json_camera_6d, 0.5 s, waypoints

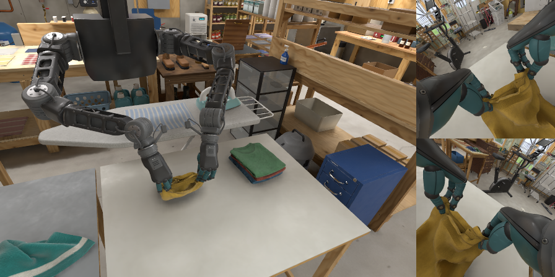R -147 165 831, 2 72 70, 55 58 -61, 1, tips 17 34 125, 22 50 126, 8 50 125, -13 47 121. L -30 142 869, -24 77 60, -18 -64 75, 3, tips 16 -32 125, 22 -51 126, 8 -50 126, -13 -47 122. Base. Camera 740, 5 -82 -57
{"right": {"position": [-0.147, 0.165, 0.831], "rotation": [0.835, -0.393, 0.386, 0.550, 0.575, -0.605], "gripper": 0.001, "thumb": [0.017, 0.034, 0.125], "index": [0.022, 0.050, 0.126], "middle": [0.008, 0.050, 0.125], "ring": [-0.013, 0.047, 0.121]}, "left": {"position": [-0.030, 0.142, 0.869], "rotation": [-0.956, -0.072, -0.286, -0.176, -0.638, 0.750], "gripper": 0.003, "thumb": [0.016, -0.032, 0.125], "index": [0.022, -0.051, 0.126], "middle": [0.008, -0.050, 0.126], "ring": [-0.013, -0.047, 0.122]}, "base": [0.000, 0.000, 0.000]}

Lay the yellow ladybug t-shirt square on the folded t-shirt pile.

{"right": {"position": [-0.152, 0.023, 0.769], "rotation": [0.828, -0.396, 0.397, 0.552, 0.449, -0.702], "gripper": 0.000, "thumb": [0.021, 0.076, 0.102], "index": [0.019, 0.025, 0.112], "middle": [0.005, 0.038, 0.119], "ring": [-0.013, 0.047, 0.121]}, "left": {"position": [-0.033, -0.002, 0.806], "rotation": [-0.962, -0.078, -0.261, -0.187, -0.508, 0.841], "gripper": 0.000, "thumb": [0.021, -0.077, 0.102], "index": [0.018, -0.024, 0.112], "middle": [0.005, -0.039, 0.119], "ring": [-0.013, -0.048, 0.122]}, "base": [0.000, 0.000, 0.000]}
